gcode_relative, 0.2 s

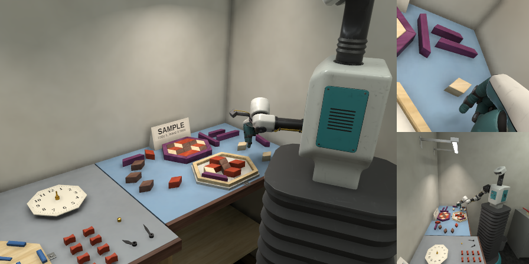R 323 -460 88, 0 -2 -100, 44 -90 2, 23, tips 15 19 125, 15 71 125, 7 43 74, -10 40 66, -21 39 59. Base. Camera 11 919 730, 34 -85 -39, -93 -38 2

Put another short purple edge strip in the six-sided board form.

G91 G1 X-3.3 Y-27.1 Z-0.7 A-0.7 B-0.4 C-9.3 S24.3
M100 (thumb) 0.0 -2.5 0.0
M100 (index) 0.0 -2.2 -0.5
M100 (ring) 0.0 -0.4 -0.9
